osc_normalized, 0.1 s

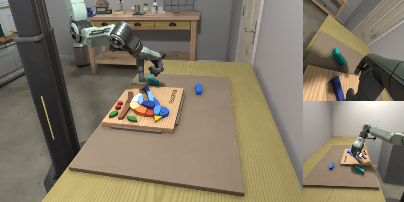R 448 -276 93, 16 -12 -98, 72 69 3, 30, tips 22 21 132, 22 89 131, 8 53 90, -13 48 80. Base. Camera 390 -1269 509, 5 88 -47, 100 -7 -4

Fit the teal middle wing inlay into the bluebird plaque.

[0.017, 0.133, 0.000, 0.050, 0.037, -0.073, 0.63, 0.004, 0.020, -0.001, 0.001, -0.017, -0.001, 0.000, 0.000, 0.000, 0.000, 0.000, 0.000, 0.000, 0.000, 0.000]
